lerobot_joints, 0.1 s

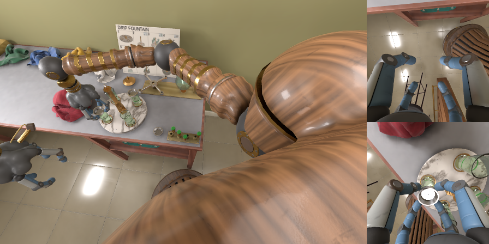R joints 7 76 -85 80 -105 92 9, 683 133 976, 0 -1 -100, -45 -89 1, 57, tips 0 -37 179, 38 0 179, 0 39 179, -38 0 179. L joints 81 92 -95 137 -92 85 -34, 460 360 1049, 0 0 -100, 0 -100 0, 90, tips 0 55 179, 55 0 179, 0 -55 179, -55 0 179. Torso joints 383. Base. Camera 90 -32 1608, 39 -26 -88, -55 -83 0
{"right_j1.pos": 6.6, "right_j2.pos": 76.3, "right_j3.pos": -85.4, "right_j4.pos": 80.1, "right_j5.pos": -104.5, "right_j6.pos": 92.3, "right_j7.pos": 9.3, "right_grip.pos": 29, "right_thumb_x.pos": 0.0, "right_thumb_y.pos": -37.1, "right_thumb_z.pos": 179.4, "right_index_x.pos": 37.7, "right_index_y.pos": -0.2, "right_index_z.pos": 179.0, "right_middle_x.pos": 0.0, "right_middle_y.pos": 39.1, "right_middle_z.pos": 179.5, "right_ring_x.pos": -38.2, "right_ring_y.pos": -0.1, "right_ring_z.pos": 179.4, "left_j1.pos": 80.9, "left_j2.pos": 92.4, "left_j3.pos": -95.4, "left_j4.pos": 137.0, "left_j5.pos": -92.4, "left_j6.pos": 84.6, "left_j7.pos": -33.8, "left_grip.pos": 46, "left_thumb_x.pos": 0.0, "left_thumb_y.pos": 54.7, "left_thumb_z.pos": 179.2, "left_index_x.pos": 54.7, "left_index_y.pos": 0.0, "left_index_z.pos": 178.7, "left_middle_x.pos": 0.0, "left_middle_y.pos": -54.7, "left_middle_z.pos": 178.7, "left_ring_x.pos": -54.7, "left_ring_y.pos": 0.0, "left_ring_z.pos": 178.7, "t1.pos": 382.8, "forward.pos": 0.0, "left.pos": 0.0, "turn_left.pos": 0.0}

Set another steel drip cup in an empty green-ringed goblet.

{"right_j1.pos": 6.7, "right_j2.pos": 76.3, "right_j3.pos": -85.4, "right_j4.pos": 80.1, "right_j5.pos": -104.5, "right_j6.pos": 92.2, "right_j7.pos": 9.3, "right_grip.pos": 36, "right_thumb_x.pos": 0.0, "right_thumb_y.pos": -46.1, "right_thumb_z.pos": 179.4, "right_index_x.pos": 47.7, "right_index_y.pos": -0.2, "right_index_z.pos": 178.9, "right_middle_x.pos": 0.0, "right_middle_y.pos": 47.1, "right_middle_z.pos": 179.5, "right_ring_x.pos": -46.2, "right_ring_y.pos": -0.1, "right_ring_z.pos": 179.4, "left_j1.pos": 80.9, "left_j2.pos": 92.4, "left_j3.pos": -95.4, "left_j4.pos": 137.1, "left_j5.pos": -92.4, "left_j6.pos": 84.6, "left_j7.pos": -33.8, "left_grip.pos": 46, "left_thumb_x.pos": 0.0, "left_thumb_y.pos": 54.9, "left_thumb_z.pos": 179.2, "left_index_x.pos": 54.3, "left_index_y.pos": 0.0, "left_index_z.pos": 179.3, "left_middle_x.pos": 0.0, "left_middle_y.pos": -54.3, "left_middle_z.pos": 179.4, "left_ring_x.pos": -54.3, "left_ring_y.pos": 0.0, "left_ring_z.pos": 179.3, "t1.pos": 382.8, "forward.pos": 0.1, "left.pos": -0.1, "turn_left.pos": 0.0}
